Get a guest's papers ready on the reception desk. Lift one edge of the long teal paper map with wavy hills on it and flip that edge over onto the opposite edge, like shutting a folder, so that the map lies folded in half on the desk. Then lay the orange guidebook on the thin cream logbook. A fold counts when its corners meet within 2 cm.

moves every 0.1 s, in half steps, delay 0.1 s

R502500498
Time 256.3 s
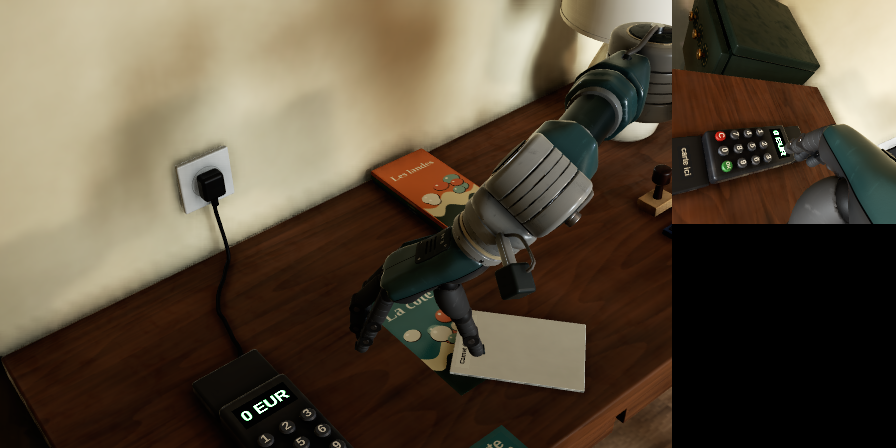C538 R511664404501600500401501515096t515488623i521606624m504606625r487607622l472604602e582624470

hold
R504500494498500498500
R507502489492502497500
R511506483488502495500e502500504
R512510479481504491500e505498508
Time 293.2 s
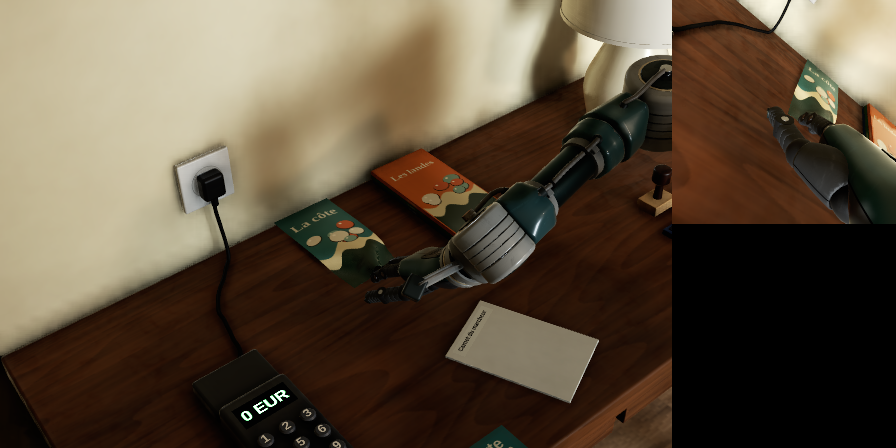C538 R517708456500600500443500582028t561601575i526639602m504648608r483640603l460618590e595647489

R502500498t495501501
R504510504t496500502i500501498
R505520510
R507528514t500501500
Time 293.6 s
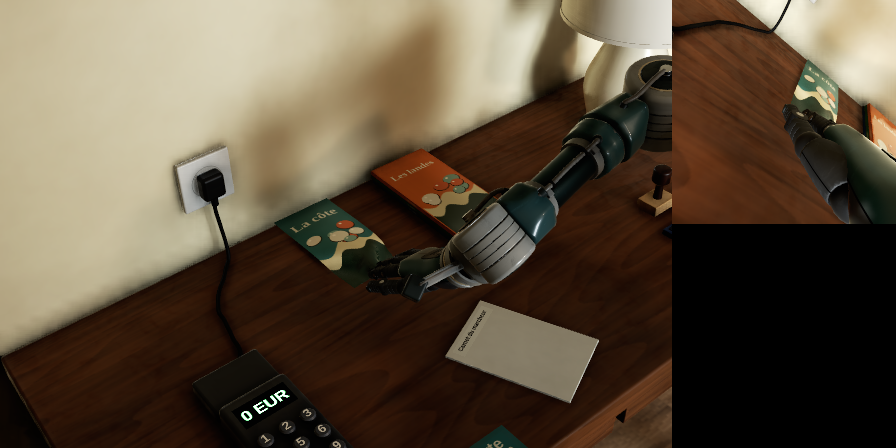C538 R517709457500600500442500582030t555603575i527644597m504654602r482644597l460623585e595647489

R505528514t501501499
R505524512
R505518510i500500501
Rt501500500
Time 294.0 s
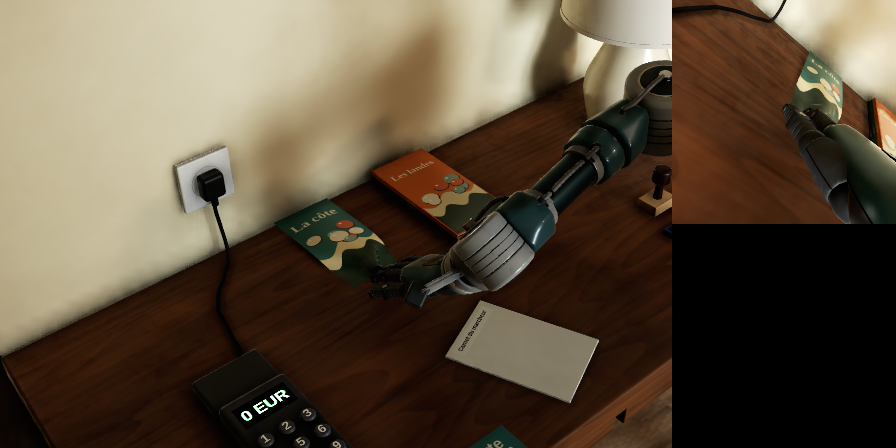C538 R517714460500600500442500582030t556604575i527644596m504654602r482644597l460623585e597650491

hold
Rt499500500
Rt497501500
hold
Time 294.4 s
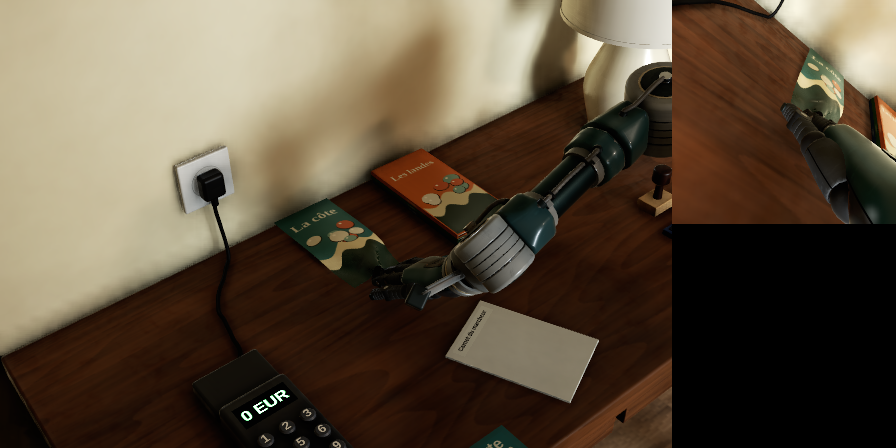C538 R518715461500600500442500582030t556604574i527644597m504654602r482644597l460623585e597650491

R502502498t496502500
R502506498t501500500
R502510498
R500512498
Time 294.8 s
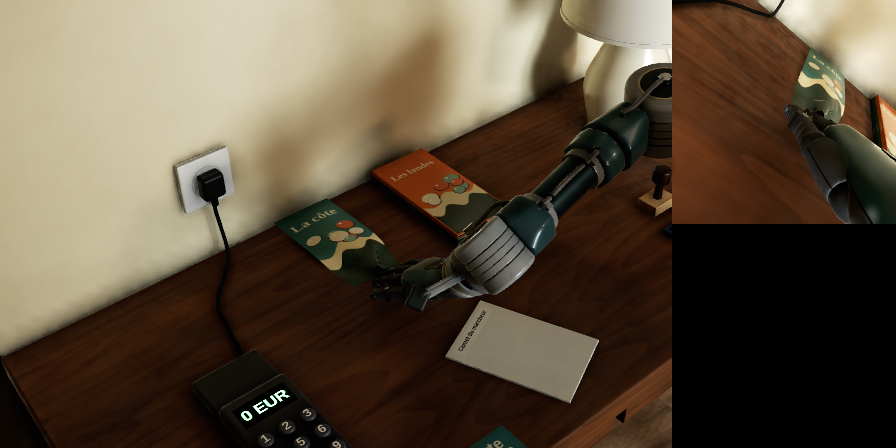C538 R518716461500600500443500582029t554604574i527644597m504654602r482644597l460623585e597651491

R502512498t502499500
R502512498t501500500
R502510496m500501499
R502498498t499500500m500501499
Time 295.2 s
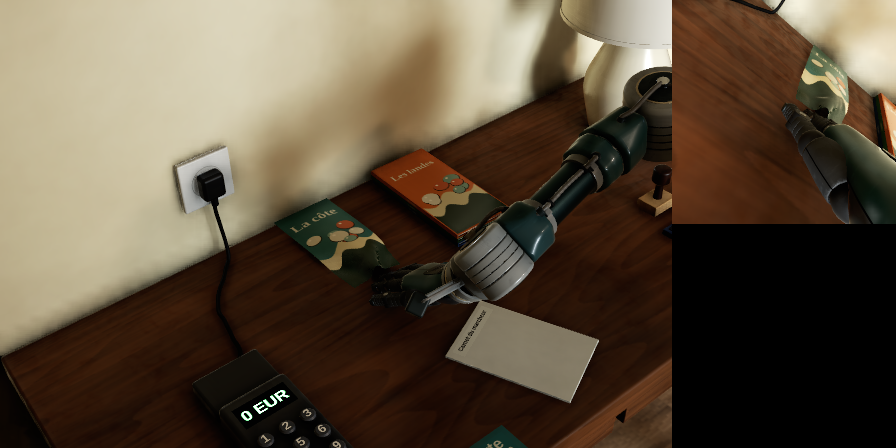C538 R518719460500600500443500582031t557604574i527644597m504655601r482644597l460623585e597652491

Rt501500500
Rt499500500m501499501
hold
Rm500499501
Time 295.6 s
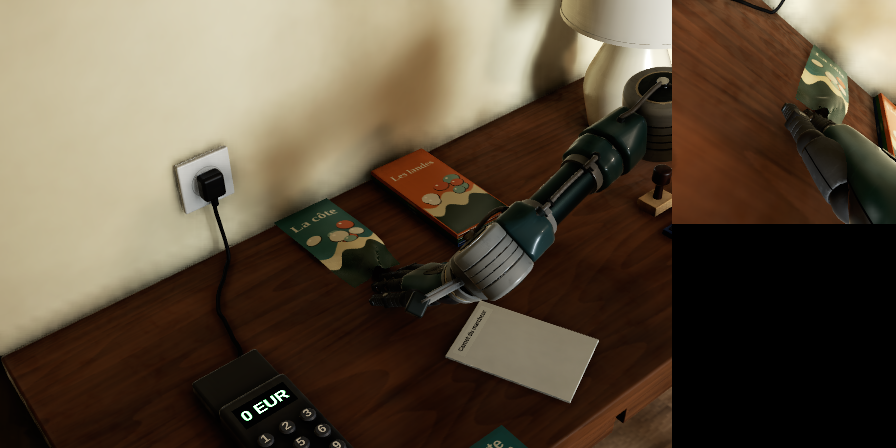C538 R518718461500600500443500582031t556604574i527644597m504655600r482644597l460623585e597652491

Rm500498502
hold
R500498502m500499501
R497498508m500499502
R491498517
R486498523
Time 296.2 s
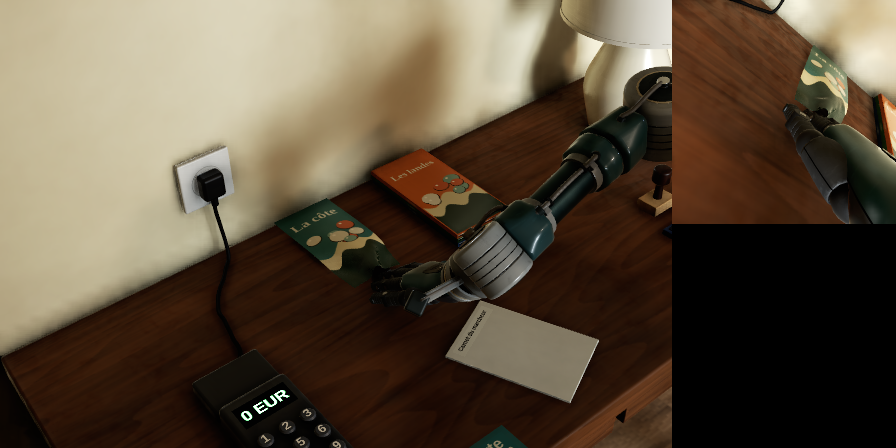C538 R517718461500600500443500582030t555604574i527644597m504654601r482644597l460623585e597652491

R484490523
R485482519
R491472513m500501498
R495468510
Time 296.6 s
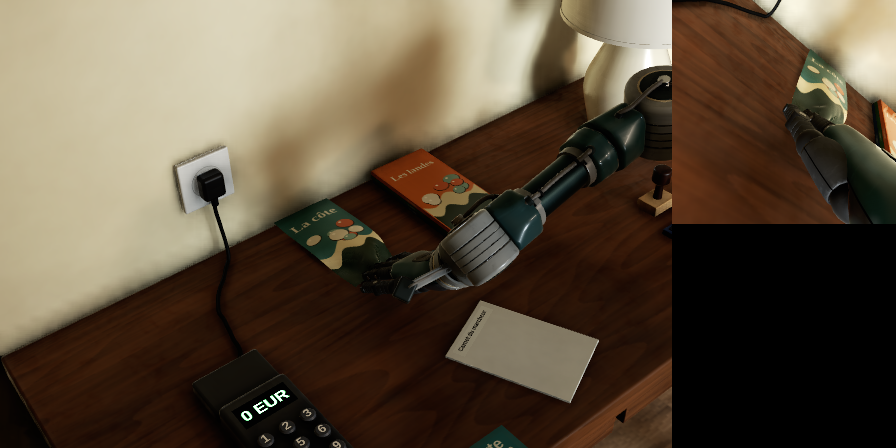C538 R514716466500600500443500582030t555604574i527644597m504653602r482644597l460623585e598651491

R495464508
R493464511m500501498
R493464511m500502497
R493466513
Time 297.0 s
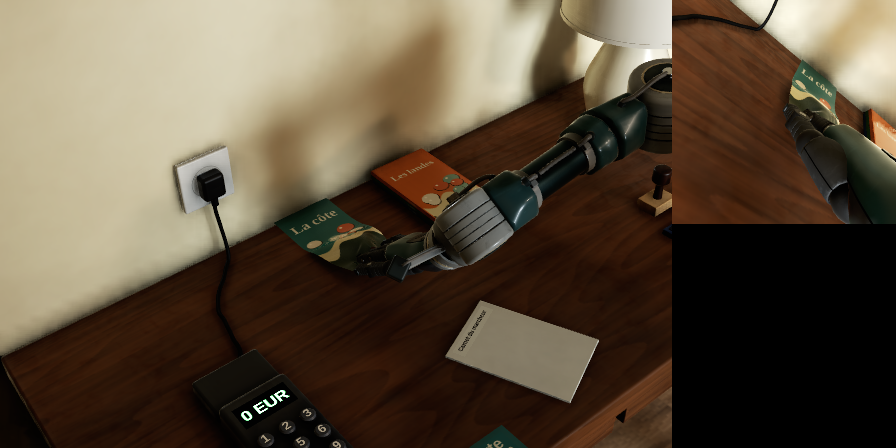C538 R512710468500600500442500582029t555604574i527644597m504652604r482644597l460623585e598649492

R491468513m500503497
R489468515e500480498
R491472513m500503496e500482498
R491474513m500502497
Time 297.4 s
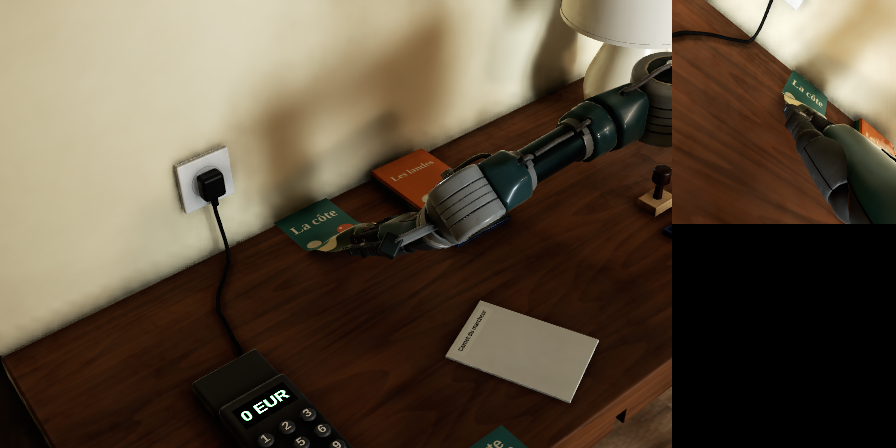C538 R510704472500600500443500582029t555604574i527644597m504653603r482644597l460623585e598646492

R493480511m500500499
R495482508m500499501
R498488502m500499501
R500494500
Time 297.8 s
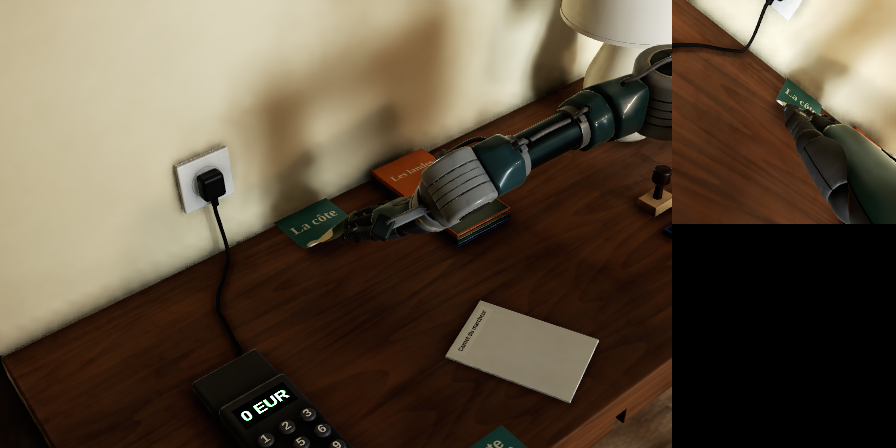C538 R508700474500600500442500582030t555604574i527644597m504654601r482644597l460623585e598644492

hold
hold
hold
R498494504
R491488513
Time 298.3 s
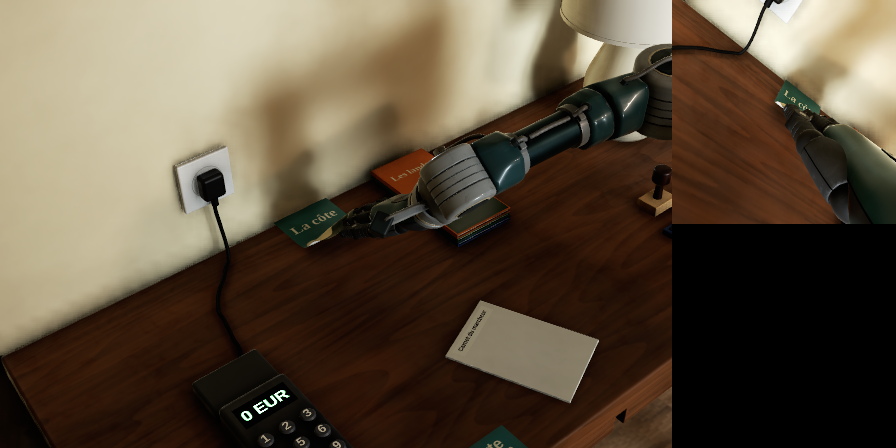C538 R508699475500600500442500582030t555604574i527644597m504653602r482644597l460623585e598644492

R482482523
R476480530
R475482536502498500500
R475488538
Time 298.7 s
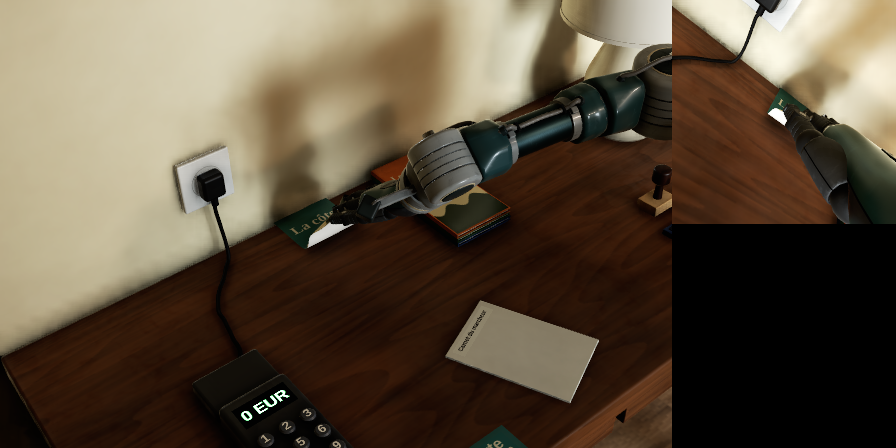C538 R504696480500600500442500582030t555604574i527644597m504653602r482644597l460623585e597644491

R473496538
R473502538
R475506536
R478510532
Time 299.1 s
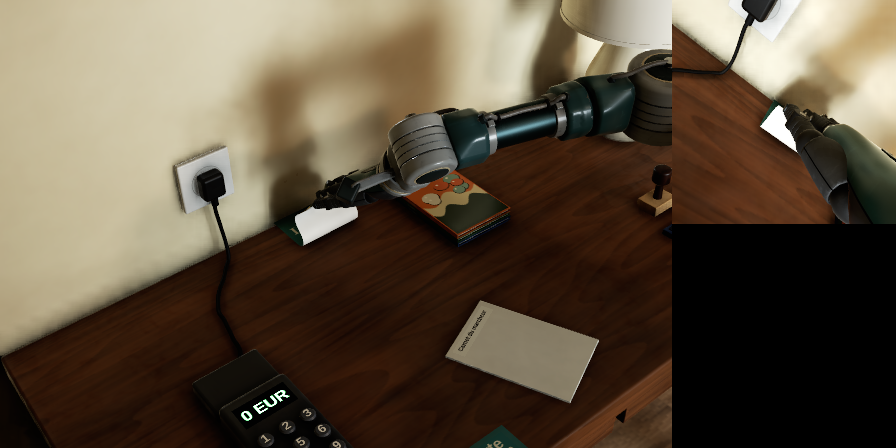C538 R498696488500600500442500581030t555604574i527644597m504653602r482644597l460623585e595644488

R482512525
R488510521
R495504512
hold
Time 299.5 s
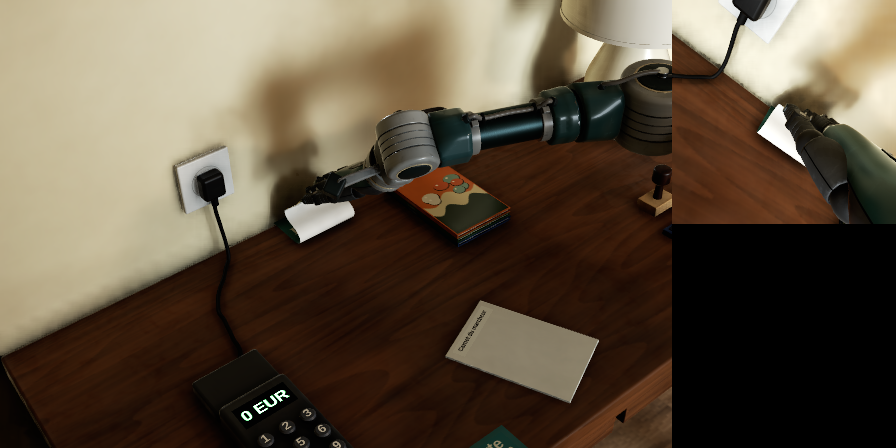C538 R494698494500600500442500581030t555604574i527644597m504653602r482644597l460623585e593646486

R502498498
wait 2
Rm500491509
hold
Rm500491508
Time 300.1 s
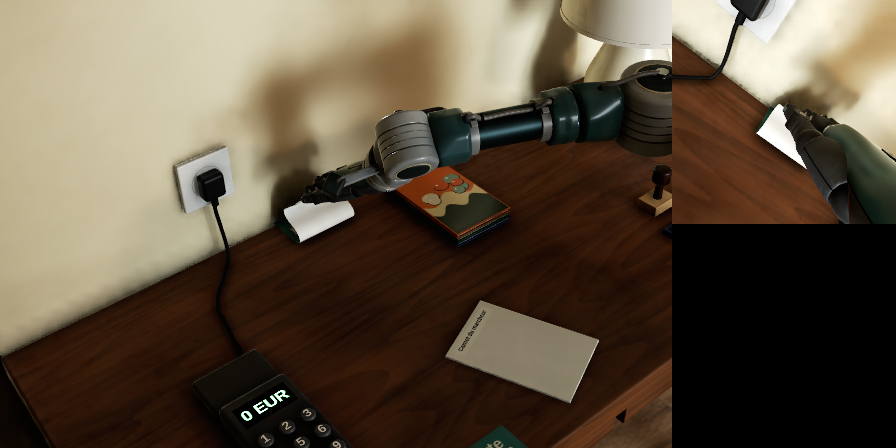C538 R494698494500600501442500581027t555604574i527644597m504649606r482644597l460623585e592646486

hold
hold
hold
hold
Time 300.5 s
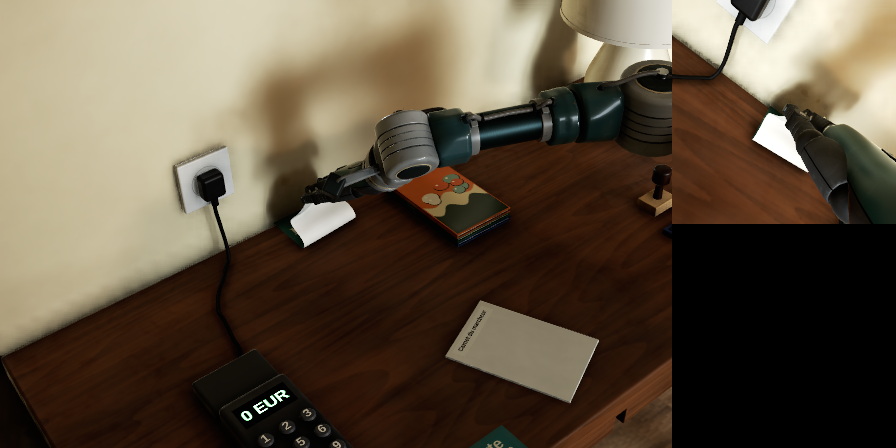C538 R494698494500600501442500581024t555604574i527644597m504643612r482644597l460623585e592646486

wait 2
R504492496
R505484492
R507472489
R509466487500502500500e500482498
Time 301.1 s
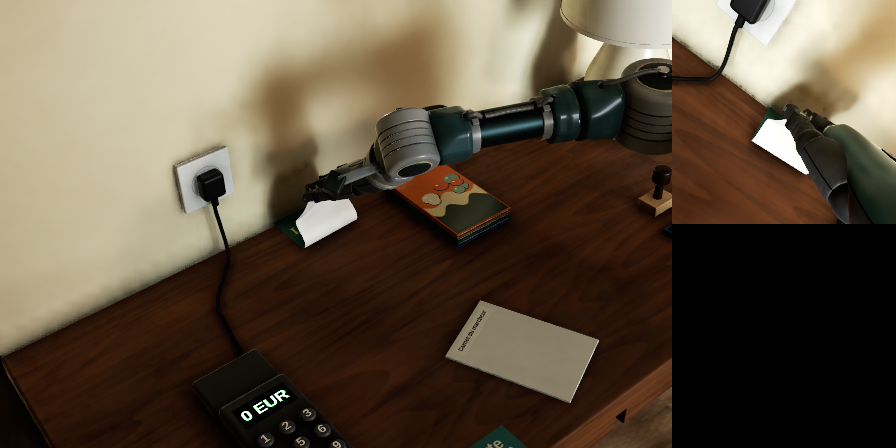C538 R494696493500600501442500581024t555604574i527644597m504643612r482644597l460623585e593646486

R513464483e502476500
R514466479e504482502
R516472479
R514476479
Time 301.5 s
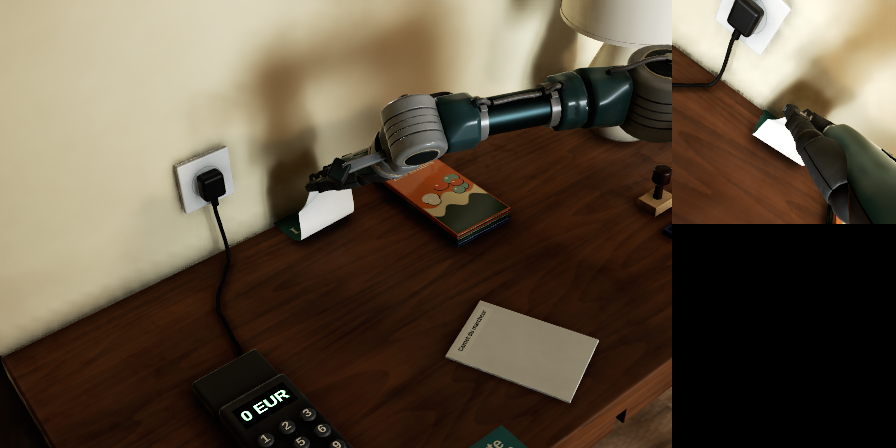C538 R496690490500600501443499582024t555604574i527644597m504643612r482644597l460623585e594642487

R515482481
R511484483
R507490491
hold
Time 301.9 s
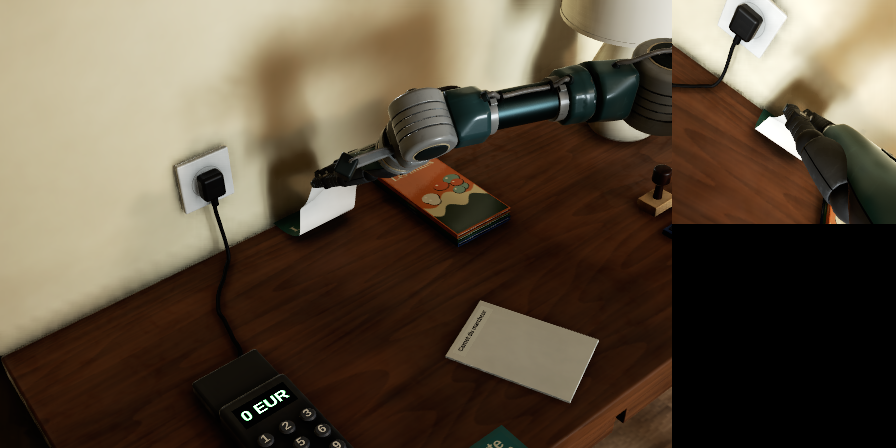C538 R498686487500600501443499582024t555604574i527644597m504643612r482644597l460623585e595640488

hold
hold
R504498496
hold
hold
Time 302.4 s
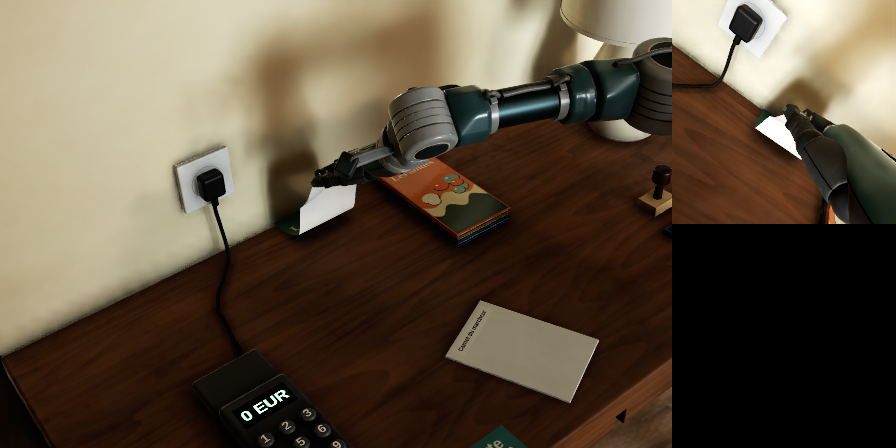C538 R499686487500600501442500582024t555604574i527644597m504643612r482644597l460623585e595640488

R506490494
R509480487
R516470479
R522468472
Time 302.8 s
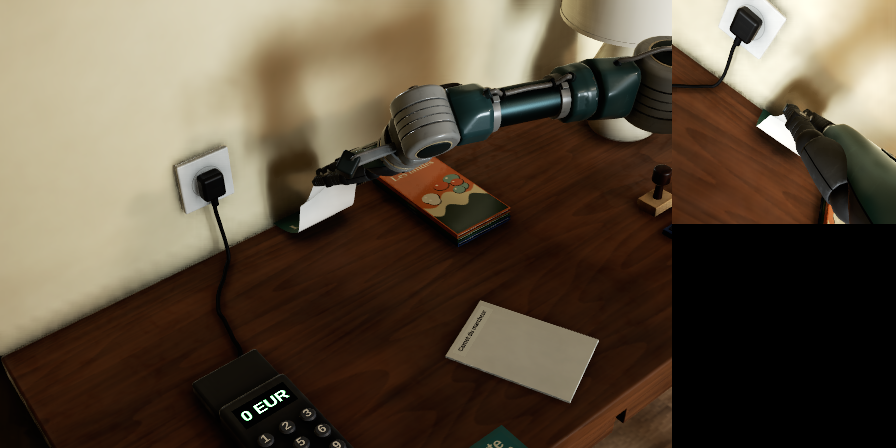C538 R499685486500600501442500582024t555604574i527644597m504643612r482644597l460623585e595639488

R527476464
R529488458
R529496458
R527498460
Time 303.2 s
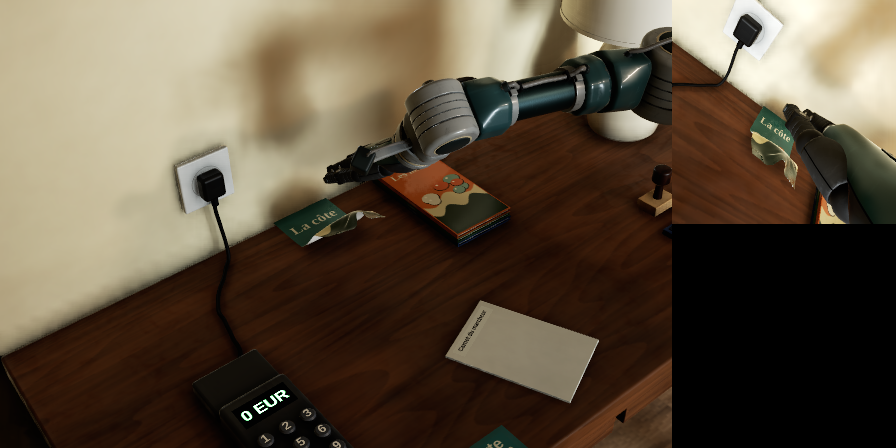C538 R504680480500600501443499582024t555604574i527644597m504643612r482644597l460623585e597637490

R526498466
R522498470
R513498481498500500500
hold
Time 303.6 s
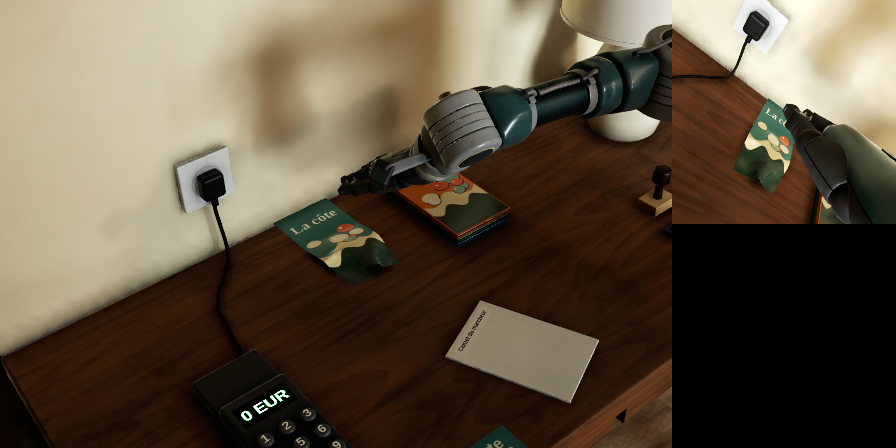C538 R509680473500600501443499582024t555604574i527644597m504643612r482644597l460623585e598637491

R502500498
hold
hold
Rm500487508
Rm499486509
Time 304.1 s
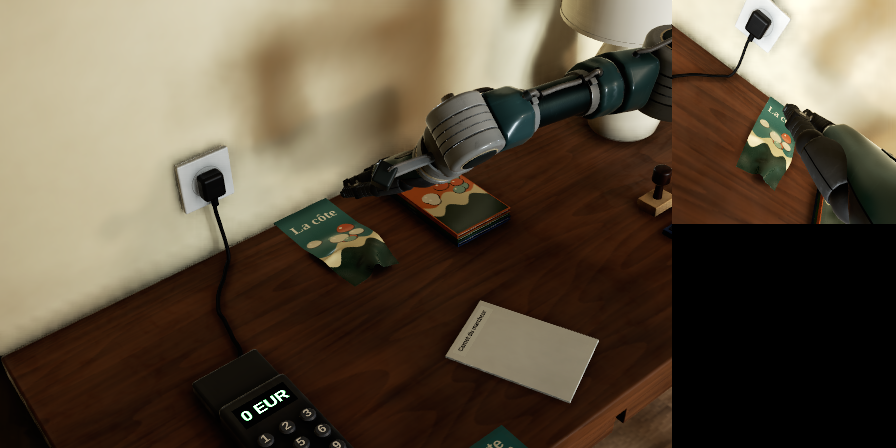C538 R509680472500600500443500582024t555604574i527644597m504643612r482644597l460623585e598637491

Rm499487508
Rm500491504
Rm500493502
Rm500494501
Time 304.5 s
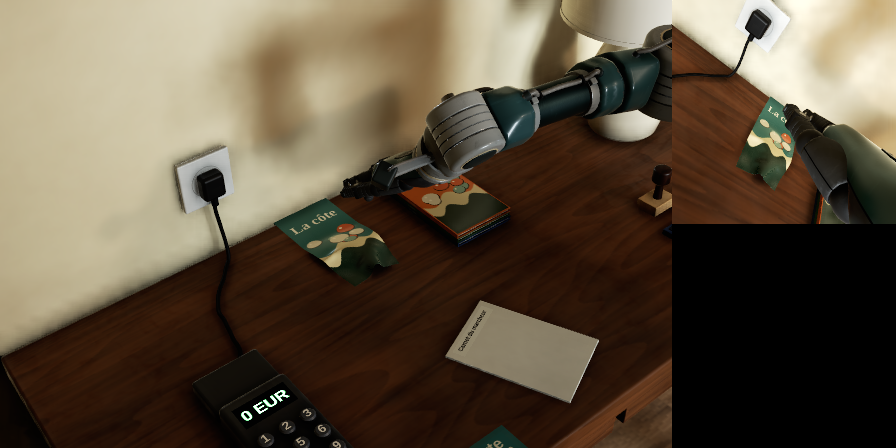C538 R509680472500600500443500582017t555604574i527644597m504628621r482644597l460623585e598637491

hold
hold
hold
R507516491508500505500e504502504
R511538485515498511500e502512506
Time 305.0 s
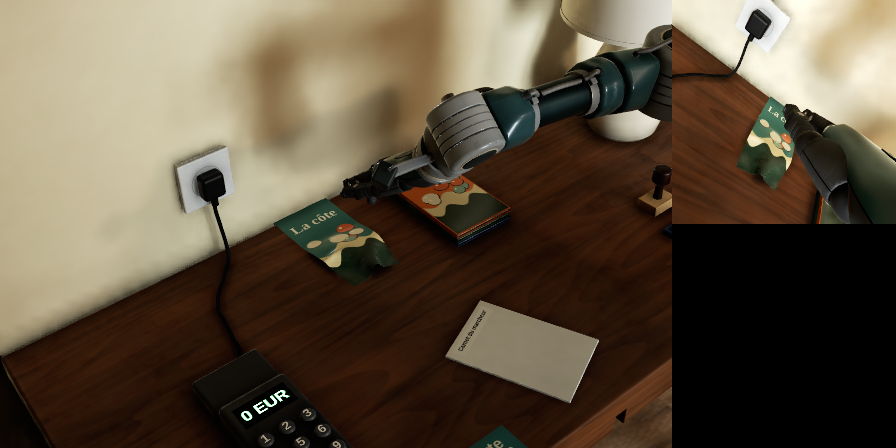C538 R509680472500600500443500582014t555604574i527644597m504622622r482644597l460623585e598637491

R516560477523498516500e502518506
R518572475525500518500
R520582472528500520500
R516584477530500520500
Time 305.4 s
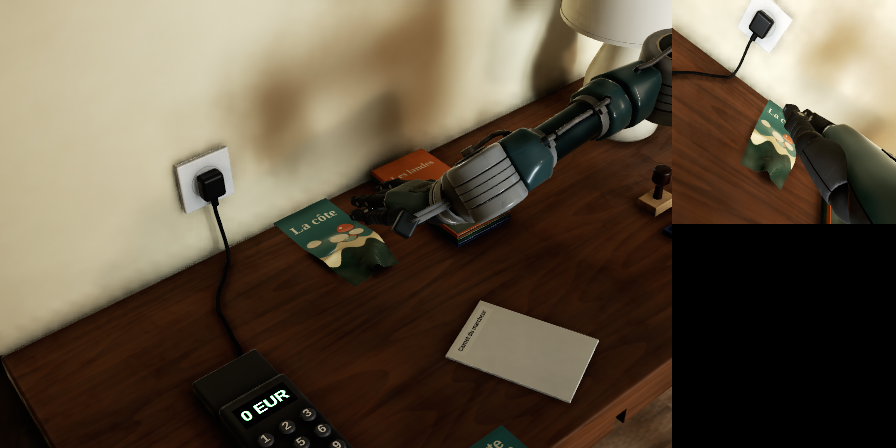C538 R511691470490599514443483580014t555604574i527644597m504622622r482644597l460623585e599640492

R511588485530500520500
R506588494530500520500e476546478
R500584502525500518500
R496572504521500516500
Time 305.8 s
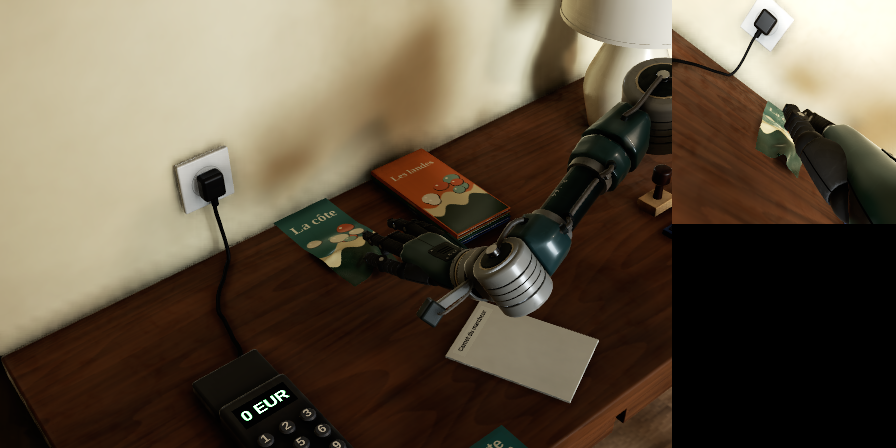C538 R513708468477592533447460575014t555604574i527644597m504622622r482644597l460623585e595649489

R496554504517500513500
R498536502513500509500
R500518500
R502506500
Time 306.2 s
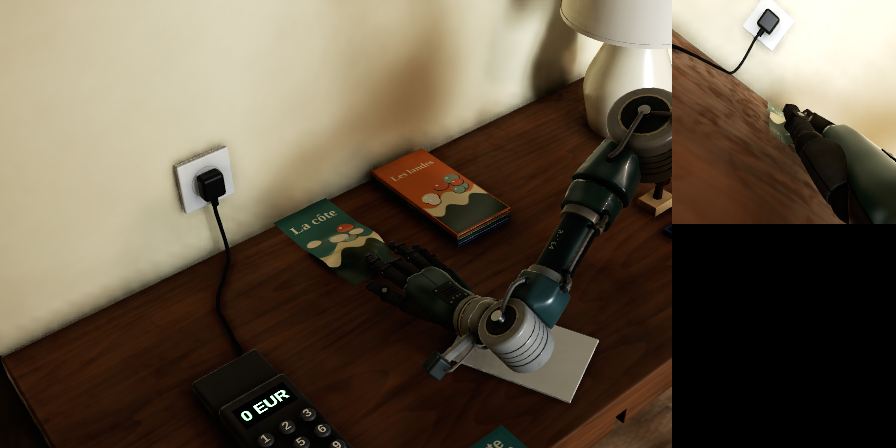C538 R512720469469584544451446568014t555604574i527644597m504622622r482644597l460623585e592657485

hold
hold
hold
R502500498
R502506498
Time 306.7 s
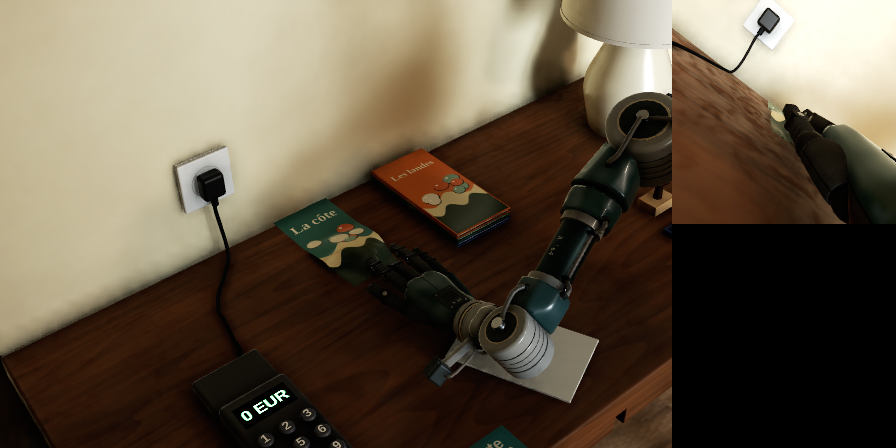C538 R512721469469584544451446568014t555604574i527644597m504622622r482644597l460623585e592658485

R502510498
R502512500
R502510500e496502494
R502510498
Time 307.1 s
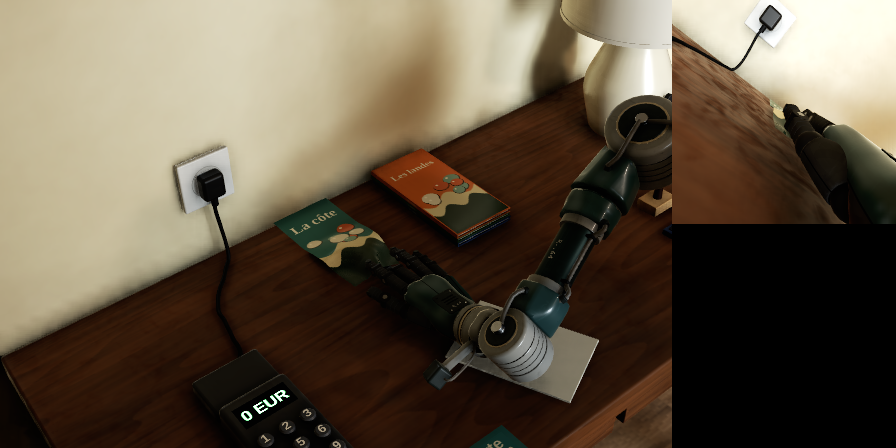C538 R512723469469584544451446568014t555604574i527644597m504622622r482644597l460623585e592659484

R500508496m500500501
R502508498m501499502
R502496500m501496503
R502494500m502492504
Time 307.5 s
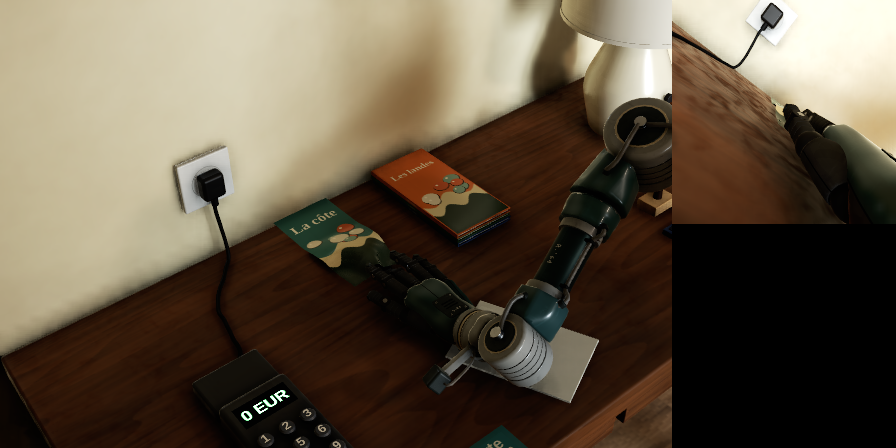C538 R512724469468583545452445568016t555604574i527644597m504625621r482644597l460623585e591659484

Rm501489504
hold
Rm499492502
Rm499494501
Rm500511495
Rm501514493
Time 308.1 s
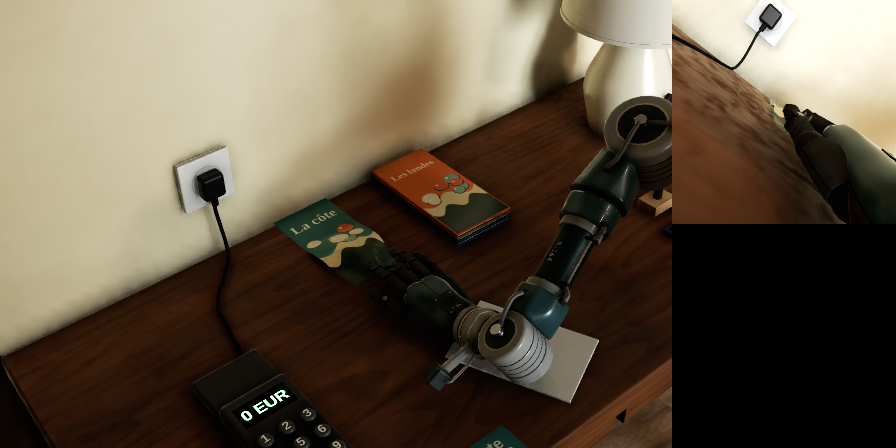C538 R512723470468583545452445568013t555604574i527644597m504621623r482644597l460623585e591659484

Rm502515492
Rm501509495
Rm499502500
Rm499498502
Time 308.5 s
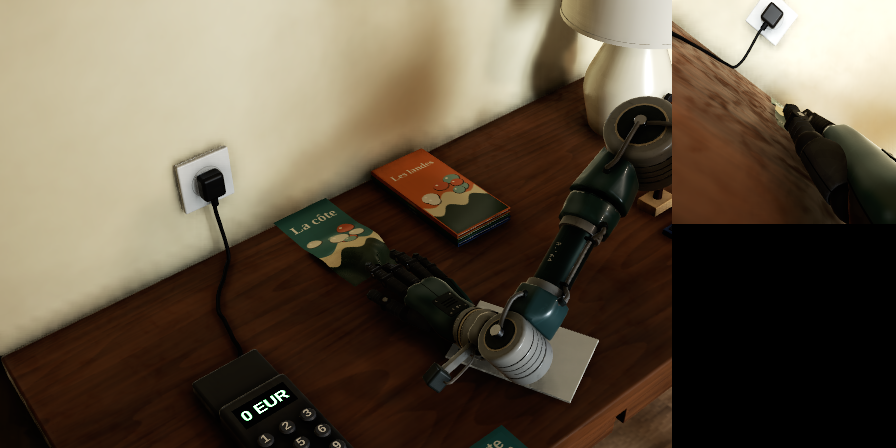C538 R512724470469584545451446568021t555604574i527644597m506636615r482644597l460623585e591659484

Rm499496503
hold
hold
hold
